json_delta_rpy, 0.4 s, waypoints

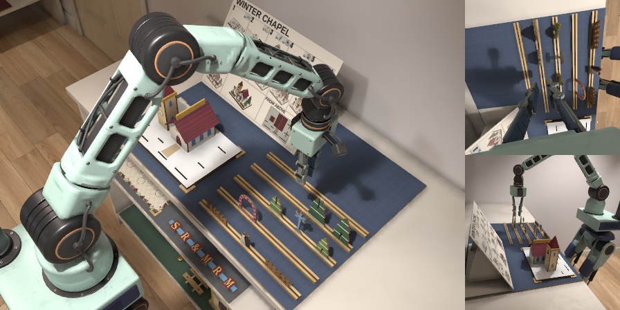R 562 -120 978, 0 0 -100, -99 -14 0, 22. Base. Camera -45 -543 1914, 42 48 -77, 75 -66 0

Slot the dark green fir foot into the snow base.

{"arm": {"position": {"x": 1.4, "y": -57.7, "z": -23.1}, "rotation": {"roll": 0.0, "pitch": -0.2, "yaw": -7.9}}, "base": {"forward": -0.1, "left": 0.1, "turn_left": 0.0}}
